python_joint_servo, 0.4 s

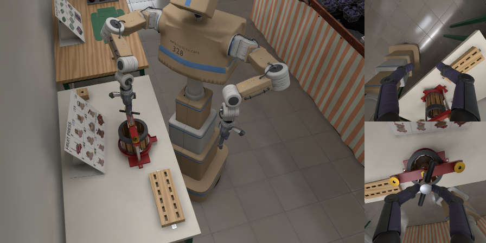R joints 108 9 -118 80 -69 22 -50, 442 -154 315, 0 -1 -100, -86 -51 1, 18, tips 0 -17 145, 0 18 146. L joints 116 46 -124 106 -71 13 -33, 378 349 311, 0 0 -100, 100 0 0, 46, tips 0 32 145, 0 -31 146. Torso joints 661. Base. Camera 1259 594 1537, -56 -30 -77, -49 87 1
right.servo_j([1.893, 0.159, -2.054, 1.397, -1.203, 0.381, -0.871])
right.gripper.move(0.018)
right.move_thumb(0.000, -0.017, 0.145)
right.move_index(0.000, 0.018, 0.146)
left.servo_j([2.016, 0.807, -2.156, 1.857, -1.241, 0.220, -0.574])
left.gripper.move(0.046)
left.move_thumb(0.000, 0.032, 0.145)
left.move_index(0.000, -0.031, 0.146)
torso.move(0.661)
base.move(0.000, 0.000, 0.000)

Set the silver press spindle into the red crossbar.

right.servo_j([1.860, 0.175, -1.990, 1.380, -1.269, 0.341, -0.088])
right.gripper.move(0.003)
right.move_thumb(0.000, 0.010, 0.131)
right.move_index(0.000, -0.022, 0.123)
left.servo_j([2.018, 0.807, -2.155, 1.859, -1.243, 0.221, -0.571])
left.move_index(0.000, -0.032, 0.146)
